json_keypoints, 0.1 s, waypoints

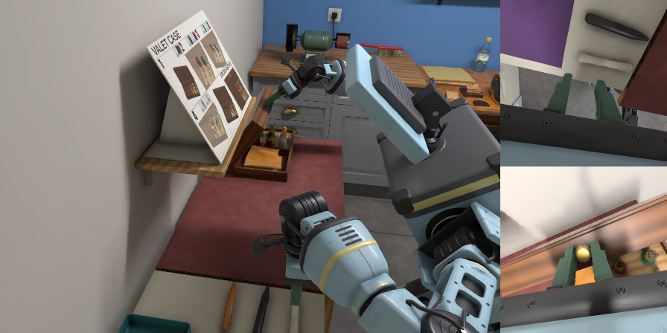R 576 -502 239, 76 0 -65, -13 -98 -15, 22. L 416 321 152, -1 1 -100, 1 -100 -1, 34. Base. Camera 430 918 818, 13 -84 -52, -99 -16 2
{"right": {"points": [484.5, -501.9, 317.2, 578.2, -481.8, 242.1, 572.8, -522.6, 235.9]}, "left": {"points": [417.3, 319.4, 271.9, 416.1, 293.8, 151.7, 415.8, 347.7, 152.2]}, "base": [0.0, 0.0, 0.000]}

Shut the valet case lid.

{"right": {"points": [439.9, -500.3, 287.7, 533.1, -484.7, 211.7, 529.1, -518.9, 207.8]}, "left": {"points": [417.2, 318.9, 271.9, 416.1, 293.4, 151.6, 416.1, 347.3, 152.3]}, "base": [-0.5, -0.2, 0.000]}
